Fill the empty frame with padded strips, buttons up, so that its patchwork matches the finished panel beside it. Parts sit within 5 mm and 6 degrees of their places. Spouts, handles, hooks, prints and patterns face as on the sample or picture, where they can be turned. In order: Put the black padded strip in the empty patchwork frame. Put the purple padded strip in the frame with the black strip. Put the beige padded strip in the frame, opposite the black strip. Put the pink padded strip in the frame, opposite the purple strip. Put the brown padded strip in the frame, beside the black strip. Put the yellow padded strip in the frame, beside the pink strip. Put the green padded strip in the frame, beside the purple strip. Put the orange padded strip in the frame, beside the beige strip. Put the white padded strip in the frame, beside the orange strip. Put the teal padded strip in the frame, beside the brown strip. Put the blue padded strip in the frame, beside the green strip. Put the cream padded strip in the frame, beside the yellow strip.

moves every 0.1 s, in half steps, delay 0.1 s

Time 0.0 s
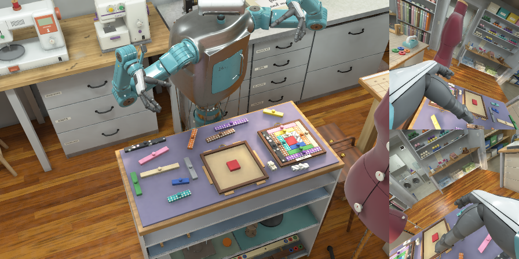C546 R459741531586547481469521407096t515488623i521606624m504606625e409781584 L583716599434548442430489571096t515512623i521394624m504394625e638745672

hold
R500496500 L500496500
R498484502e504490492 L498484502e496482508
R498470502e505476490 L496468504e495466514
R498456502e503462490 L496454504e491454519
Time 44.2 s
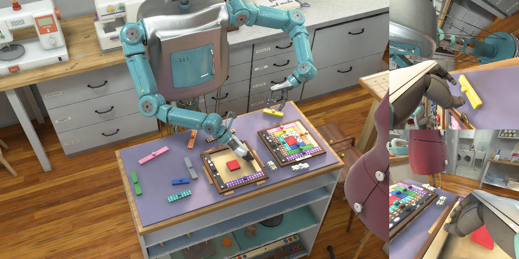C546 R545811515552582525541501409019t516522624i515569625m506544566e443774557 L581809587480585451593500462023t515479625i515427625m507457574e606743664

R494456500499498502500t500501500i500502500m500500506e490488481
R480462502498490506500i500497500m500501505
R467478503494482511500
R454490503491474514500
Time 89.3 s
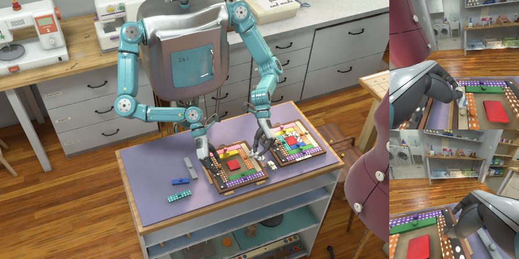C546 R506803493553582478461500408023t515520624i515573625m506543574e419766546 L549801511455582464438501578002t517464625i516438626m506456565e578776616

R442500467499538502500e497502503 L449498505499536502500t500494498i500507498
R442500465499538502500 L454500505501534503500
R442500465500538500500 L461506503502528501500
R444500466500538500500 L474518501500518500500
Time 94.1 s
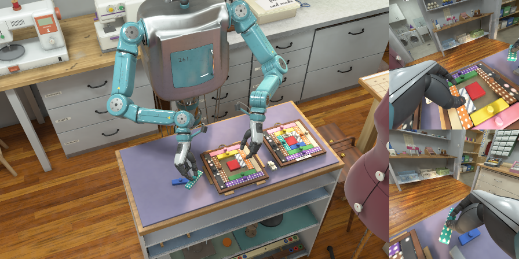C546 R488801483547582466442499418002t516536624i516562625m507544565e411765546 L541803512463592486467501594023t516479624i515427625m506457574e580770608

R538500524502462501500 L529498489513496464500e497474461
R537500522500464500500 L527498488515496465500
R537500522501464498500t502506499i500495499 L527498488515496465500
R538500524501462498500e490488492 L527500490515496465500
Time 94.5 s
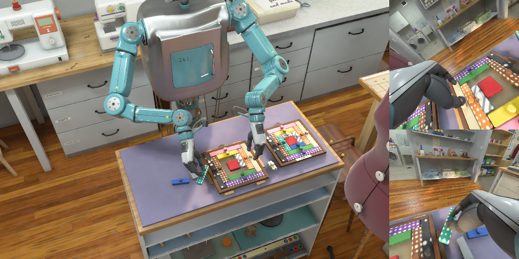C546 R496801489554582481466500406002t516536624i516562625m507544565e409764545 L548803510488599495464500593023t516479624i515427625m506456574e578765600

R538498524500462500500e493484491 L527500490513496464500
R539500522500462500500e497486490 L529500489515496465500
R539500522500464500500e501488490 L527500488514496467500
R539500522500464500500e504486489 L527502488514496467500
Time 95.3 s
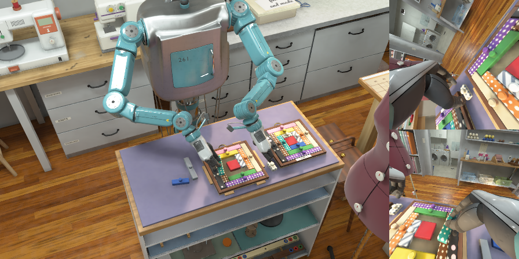C546 R513801500556582512520500402002t517536624i515562625m507544565e411758541 L561803506537592517459500591023t516479624i515427625m506456574e568756586

R528506516500474500500 L525510490513498470500
R518520510500484500500 L517522493510498478500
R509528505500492500500 L510532497507498487500
R503528503 L504530499502500494500
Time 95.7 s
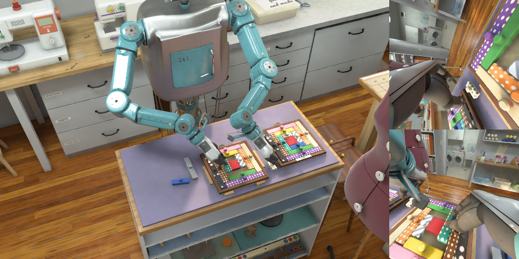C546 R517804503554582519533500406002t517536624i515562625m507544565e414757540 L566807505550583524457500590023t516479624i515427625m506456574e561755582

R502520501 L502520501
R500510500 L500510500
hold
hold
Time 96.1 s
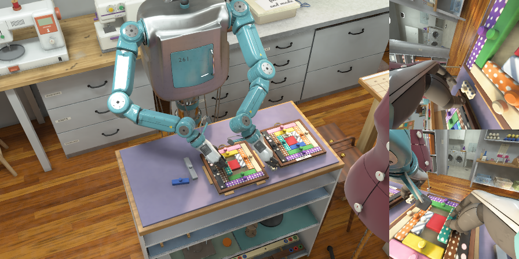C546 R517807503554582519533500406002t517536624i515562625m507544565e414759540 L566809505551582524457500590023t516479624i515427625m506456574e560756582

hold
R499502504498500499500 L500510500t500497500i500502500
R498506506494500498500 L500518500t500495500i500504500
R499510504 L498520499i500504500
R499510502 L498518499501502498500t500495500i500504500
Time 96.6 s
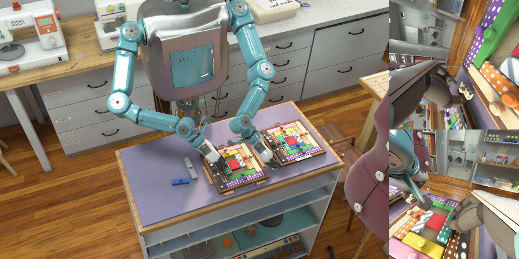C546 R517808503554582517533497406002t517536624i515562625m507544565e413760542 L566812505551583524457500590018t516476624i516429625m506456574e559757582

R502512501 L500512500t499496500i499504500
R502512501 L502506501500500500500t499496500i499504500
R500512500 Lt499500500i500501500
R500512500 Lt501496499i501504499m500500499
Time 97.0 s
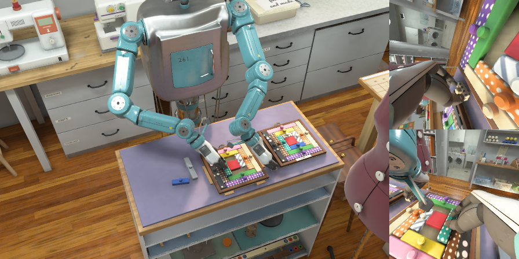C546 R517810504555582517533497406002t517536624i515562625m507544565e414761542 L566814505552582524458500591014t515473625i515432626m506456574e558757582

R500510500 Lt501494498i501506498m500500497
R500508500t500505498i501494498
Lm500500497
Lm500500497
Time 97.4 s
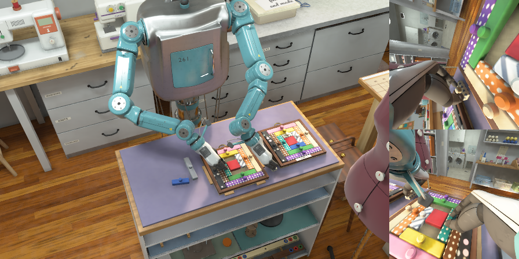C546 R517812504555582517533497406002t517536624i515562625m507544565e414762543 L566814505552582524458500591008t515470623i516437624m506456571e558757582

Lm500500497
Lm500500497
hold
Lt501496500i501503500
Rt500504499i501496499 Lt501496500
R500500500t500501500i500499500 L500500500t501500500i500500501m500500501
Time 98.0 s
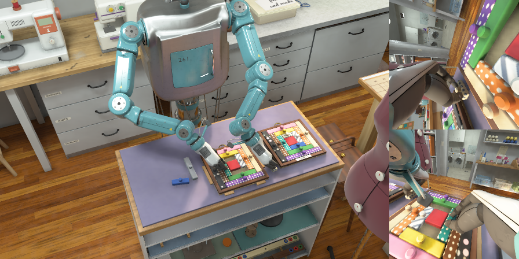C546 R517812503555582517533497406002t517536624i515562625m507544565e414762543 L566814505552582524458500591005t515467623i516437624m507456567e558757582

Rt500499500i500501500 Lt500508501i499494501m500499503
R500498500t500498500i500501500 L500500500t500513501i499490501m500499504
Rt500498500i500502500 Lt499512501i499490500m500499504
Rt500497500i500502500 Li500492500
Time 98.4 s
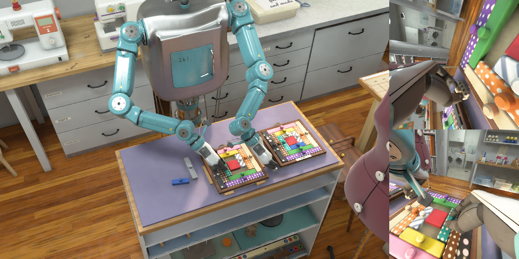C546 R517812504554582517533497406004t517534624i516563625m507544565e414762543 L566814505552582524458500591016t515474624i515432625m507456570e558757582

Rt500493500i500506500m500500501 Li500495500m500500502
R500492500t499488500i500510500m500500505e498490493 L500494500t500501500i500499500m500501502
R500482500i500507500 L500484500i500501500
R498466499499498502500t499493500m500500506 L500468500
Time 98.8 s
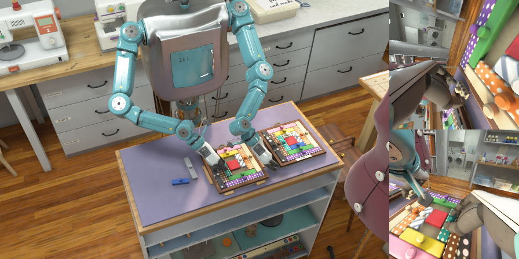C546 R517811503554582517533497406016t516526624i516571625m507544568e414760542 L566813505552582524458500591024t515479624i515426625m507456573e559757582

R498456499499496502500t499497500m500500505 L500458500
R491464495497490508500 L501462498
R484478492495484513500 L503476497
R478490490491478518500 L503502497
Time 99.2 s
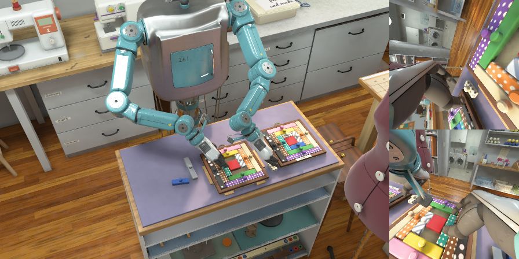C546 R515804503550585518538497408022t516521624i516572625m507543574e412754538 L566805505552582524458500591023t515479624i515427625m507456574e561755582

R474494489490474522500 L501524498e492500497
R472496488488472521500 L500528500
R472498488488472521500 L500516500
R472500490486472521500 L500508500
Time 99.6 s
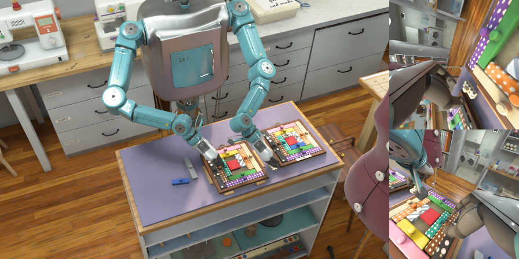C546 R509803501534592519555497417022t515521624i516573625m507544574e411746535 L567809504552582524458500591023t515479624i515427625m507456574e560755581

R472498490484472520500
R470498489484472520500
R472498490483472519500
R471500492481472519500
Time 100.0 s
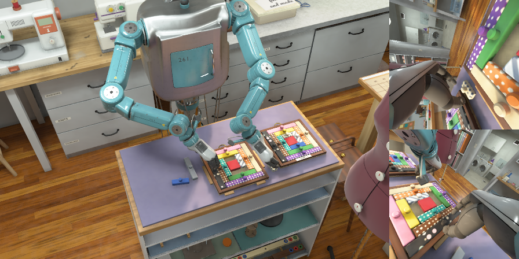C546 R502803498516598513571498430022t515521624i516573625m507544574e410741533 L567810504552582524458500591023t515479624i515427625m507456574e560755581

R470500494481472519500e491476495
R469498491479472516500e487474495
R471500492480472514500
R470502494478472514500
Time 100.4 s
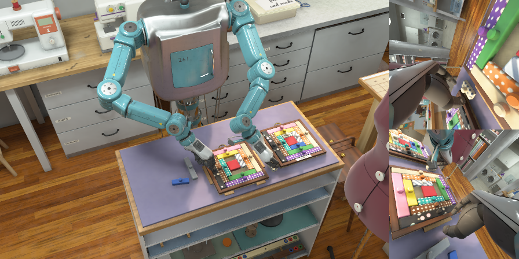C546 R496803496502600500584498446022t515521624i516573625m507544574e407736532 L567810504552582524458500591023t515479624i515427625m507456574e560755581

R468500493478472514500
R468500493477472511500
R468500495478472509500
R466502494476472508500
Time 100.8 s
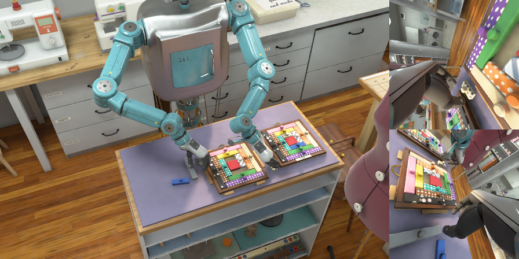C546 R489803494495599483594499465022t515521624i516573625m507544574e402734533 L567810504552582524458500591023t515479624i515427625m507456574e560755581

R467502492476472508500
R466502494476472507500
R466500494475472504500
R464502494475472504500
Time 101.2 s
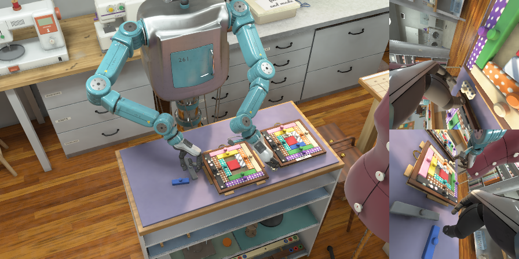C546 R482803492496594465599499486022t515521624i516573625m507544574e395733535 L567810504552582524458500591023t515479624i515427625m507456574e560755581

R464504494476474502500
R467506492477474500500
R468510493478476501500
R476520496483482500500
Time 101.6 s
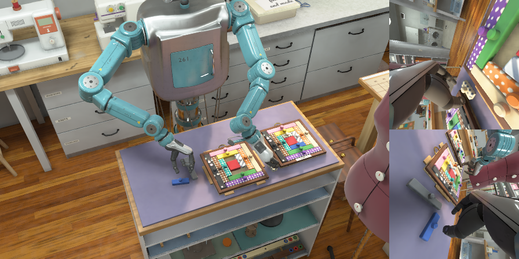C546 R475803490503586449600500506022t515521624i516573625m507544574e388732538 L567810504552582524458500591023t515479624i515427625m507456574e560755581

R485532499490490499500
R492532499496494499500
R498522499
R501510498500500500500
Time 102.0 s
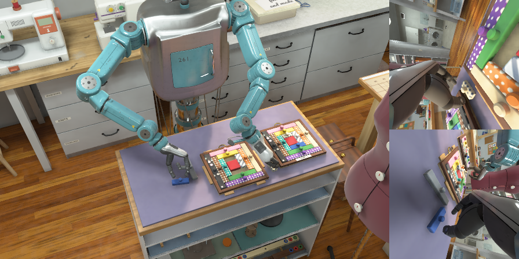C546 R472809489508582443599500513022t515521624i516573625m507544574e388734539 L567810504552582524458500591023t515479624i515427625m507456574e560755581

hold
hold
hold
L498508499t500496500i500504500
L498516499502502501500
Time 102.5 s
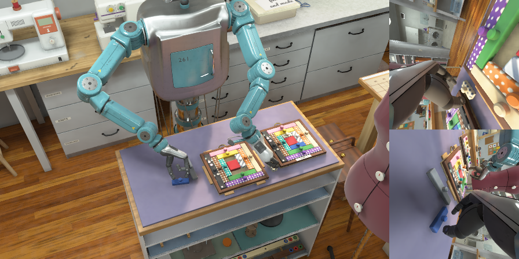C546 R472810489508582443599500513022t515521624i516573625m507544574e388735539 L567810504552582524458500591023t515479624i515427625m507456574e559755581

L499520502t500496500i500504500
L499518502t500496500i500504500
L500512500i500504500
L501506498t500497500i500504500
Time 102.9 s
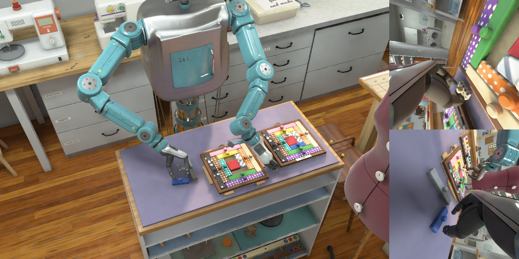C546 R472810489507582444599500513022t515521624i516573625m507544574e388735539 L566814505552582524459499591015t515474624i515432625m507456574e558756582

Lt500497500i500504500
Lt500496500i500504500
Lt500501500i500505500
Li500505500
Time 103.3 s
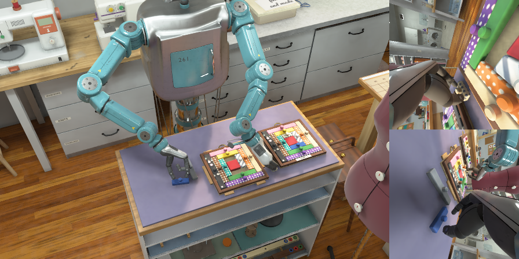C546 R472810489508582443599500513022t515521624i516573625m507544574e388735539 L566814504552582524459500591012t515472624i515435625m507456574e558756581

Li501505500
Li501506500
Li501506500
L501502503i501506500
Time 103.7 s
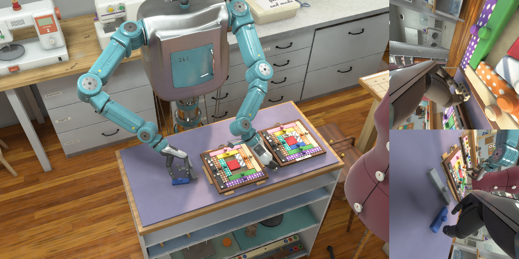C546 R472810489508582444599500513022t515521624i516573625m507544574e388735539 L566813504552582524459500591011t515474624i515440626m507456574e558756581

L501496503
L501486503t501495499i501506498
L500462500t501488498i502510496m500500497
L498442499t501485497i502512495
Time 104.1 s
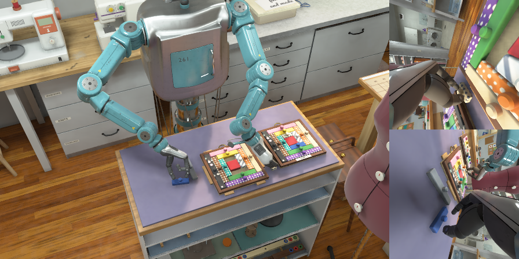C546 R472810489508582444599500513022t515521624i516573625m507544574e388735539 L566811504552582524459500591005t515472624i517446625m507456574e560756582

L493444502500506500500t500501501i500498501m499500501
L490458505500512500500t499501502i499497503
L481476506500522500500t499500501m500500503
L474492508500528500500t500496500i500501500
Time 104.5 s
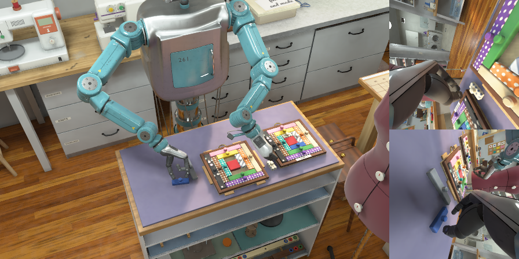C546 R472810489508582444599500513022t515521624i516573625m507544574e388735539 L565801505553582520464500593000t515467624i517447626m506456574e565754583

L466500511500534500500t500494500e531504520
L466500513500536500500
L466500513500536500500t500495500
L466502513502536501500t500494500
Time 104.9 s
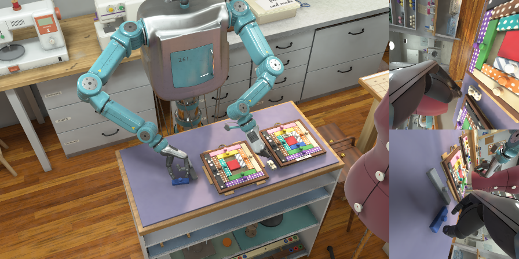C546 R472810489508582444599500513022t515521624i516573625m507544574e388735539 L558800507557582506489500599000t515463625i517451625m506456574e572755587

L466502513502538501500t501496499i499500500m500500499
L466500511500538500500t501497499i500499500
L468500512500536500500i500499500
L468500512500536500500t500496499i500501500
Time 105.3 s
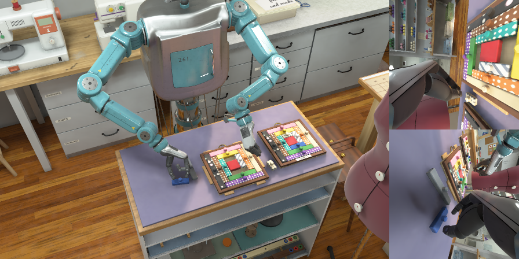C546 R472810489508582444599500513022t515521624i516573625m507544574e388735539 L550800509556582489519500598000t515462625i517451625m506456574e577756592

L468502512500536500500t500497499
L468502512500536500500t500496499
L468500512502536501500t501494498i501504498m500500498e524488511
L468500512501538503500m500500497
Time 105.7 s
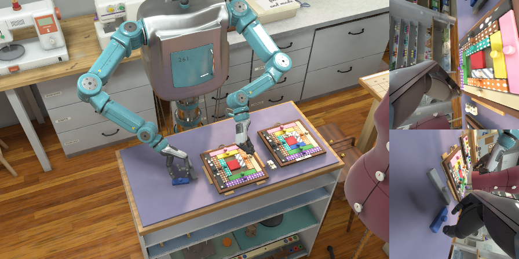C546 R472810489508582444599500513022t515521624i516573625m507544574e388735539 L544801511552582476542500591000t515461625i517449625m506456574e582755595

L469500510499538502500i501504499m500500497
L469500510500536500500m500500497
L469498510500536500500
R500500500 L471500511500536500500t500497499m500500498
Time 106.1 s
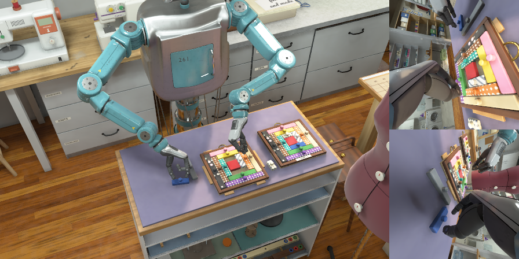C546 R472810489508582444599500513022t515521624i516573625m507544574e388735539 L536800513544582463565500576000t515460624i517449626m507456570e585753597

L471500511500536500500
L471500511502538501500
L471500511501538503500
L471500509499536502500i500503499
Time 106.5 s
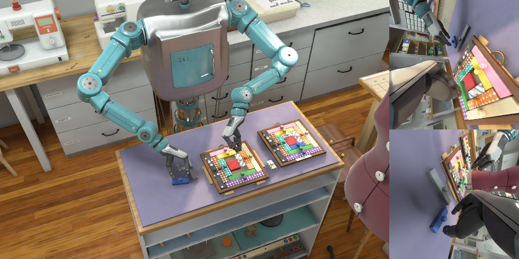C546 R472810489508582444599500513022t515521624i516573625m507544574e388735539 L530800515532582453583499556000t515461624i517449625m507456568e588749597

L474502508500532500500
L478506507500526500500
L485516505500518500500t501497499i501503499
L492528504502510501500
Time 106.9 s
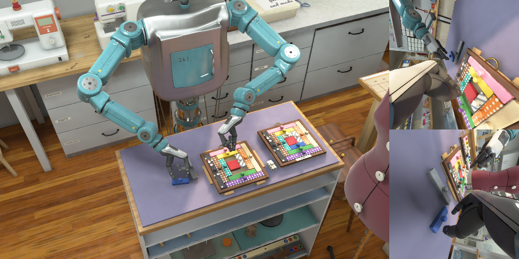C546 R472810489507582444599500513022t515521624i516573625m507544574e388735539 L524801516521582447593500537000t515461624i517450625m507456568e589747596

L497528501i501502499
L498518499t500498499i500500499
L500508500i500499500m500500502
L500504500
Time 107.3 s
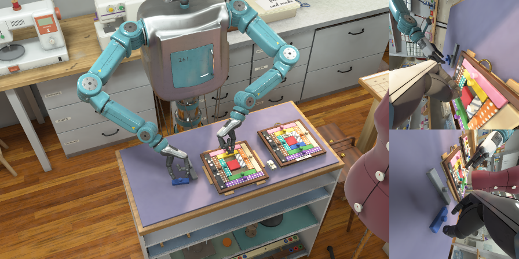C546 R472810489507582444599500513022t515521624i516573625m507544574e388735539 L523806516519583447594500534000t515463625i518451625m507456568e588748596

Li500499500
Lt500496499
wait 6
Lt500497498
hold
hold
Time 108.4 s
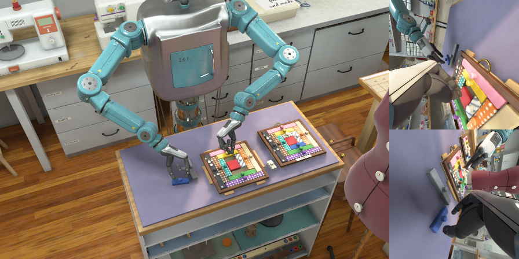C546 R472810489507582444599500513022t515521624i516573625m507544574e388735539 L523806516519583447594500534000t515463624i518452625m507456570e588748596

L500492500m500500499
L500478500t500501500i499492502m500500501e506482496
L500450500t500511500i498481502m500500502e513466494
L500424500t500518500i498475502m500500504
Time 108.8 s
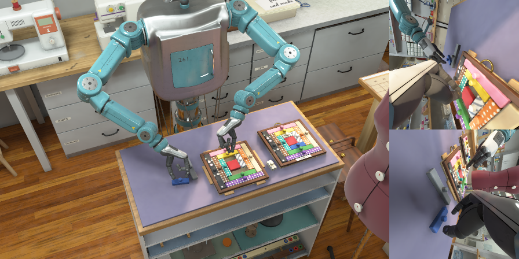C546 R472810489507582444599500513022t515521624i516573625m507544574e388735539 L523799516519583447594500534004t514468624i517442627m507456571e589745595

L500410500i498478500
L500412500i499488499
L500438500t500503500
L500466500
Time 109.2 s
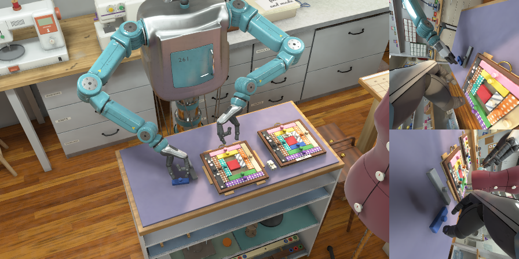C546 R472810489508582444599500513022t515521624i516573625m507544574e388735539 L523784516519583447594500534025t514481624i515426626m507456574e592736594

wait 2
L500500500t501499501i500501500
hold
Rt500503500i500498500 Lt501499500
R500506500t500505500i500495500 L502502501500498500500t500499500
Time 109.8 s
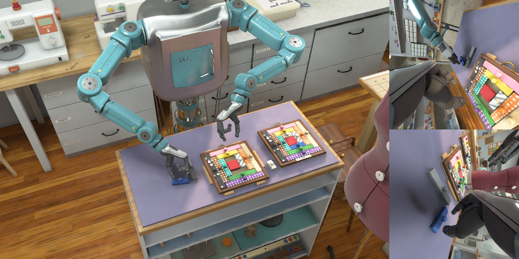C546 R472810489507582444599500513021t515522624i516572625m507544574e388735539 L523783516519583447594500534024t515480625i515427626m507456574e592735594

R499514502t500505500 L506502502500494500500
R501518503t500505500i500495500 L516506508500486500500
R502516501499502502500t500504500i500495500 L526510511500476500500
R500510500t500504500i500495500 L535518515500468500500
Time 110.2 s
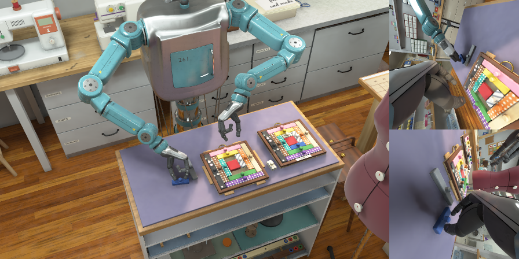C546 R472813489507582443599500512012t516528624i516566625m507544574e389737539 L527784518525583449590500543023t515479624i515427626m507456574e593737596

Rt500504500i500495500 L539524516498462499500
Rt500504500i500495500 L541530517498462499500
Rt499504500i500495500 L541534517500462500500
Rt499504500i500495500 L541538517500462500500
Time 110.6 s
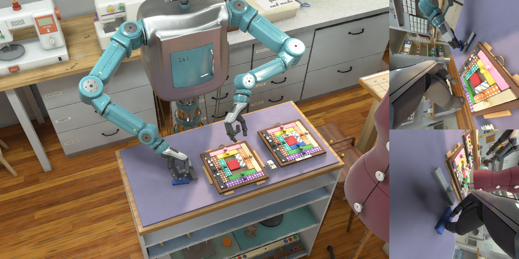C546 R472813489506582443599501512005t515532625i516560626m507544574e389738540 L537791522539583459573500569023t515479624i515427626m507456574e594744600

Rt500505500i501494500 L541538517500460500500
Rt501504499i501495499 L541536517500460500500e496524511
Rt501509497i501491496m500500497 L541532515501462498500
Rt501513495i502487494 L541526515501462498500
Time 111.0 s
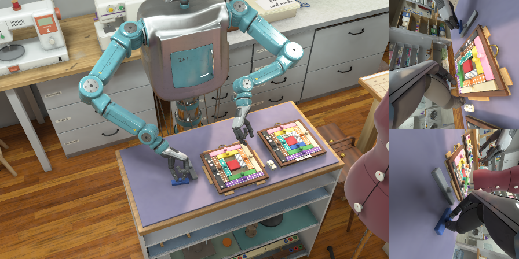C546 R472813489506582443599501512003t515533625i516559626m507544573e389738540 L545797525548583470553500585023t515479624i515427626m507456574e593750603

R500498500i502488495m500500497 L541520515500462500500
R500492500t501514496i502487496m500500497 L541512515498462499500
R500480500m500500497 L541506515500462500500
R502460501m500500497 L541504515500462500500
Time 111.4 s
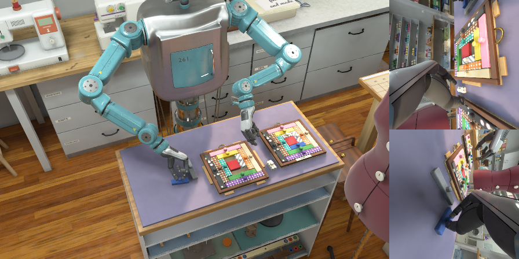C546 R472811489506582443599501512002t515534624i516558625m507544569e388737539 L554800529554583484527500596023t515479624i515427626m507456574e592753605

R508442503 L543500515501460498500
R524448504500496500500m500500497e503466491 L543500515501460498500
R542464506500494500500e523478483 L541500515500462500500
R571482510500492500500e544498477 L540500512500466500500
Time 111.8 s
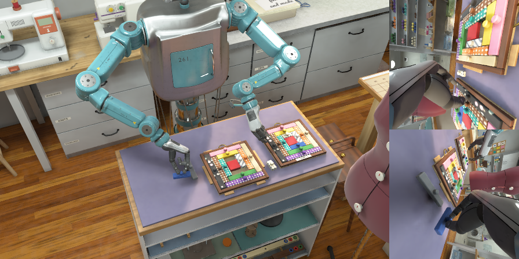C546 R476801490508582443599501514002t515534624i516558626m507544566e389731538 L563800533556583500499500600023t515479624i515427626m507456574e591755605

R590494515500492500500m500500497e562510473 L535500510501472498500
R602500519500490500500 L523500506501480498500
R604500518500488500500 L511500504500490500500
R606500518501488498500m500501499 L504500501500496500500
